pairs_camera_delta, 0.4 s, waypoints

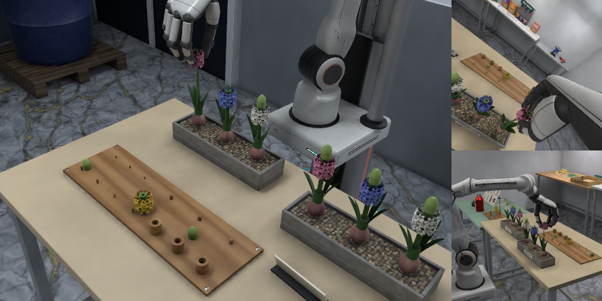R -73 -247 1205, -3 81 59, -70 40 -59, 31, tips 20 41 177, 29 92 179, 5 93 178, -18 88 173, -39 91 155. Base. Camera 764, 3 -81 -58

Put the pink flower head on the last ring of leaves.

position x=+6 y=+16 z=+9 rotation rx=+0.0 ry=+0.0 rz=-0.1 grip=-14 thumb thumb_x=+1 thumb_y=+9 thumb_z=-2 index index_x=+0 index_y=-6 index_z=-1 middle middle_x=+0 middle_y=-3 middle_z=-1 little little_x=+0 little_y=+0 little_z=+0 | base forward=+0 left=+0 turn_left=+0.0
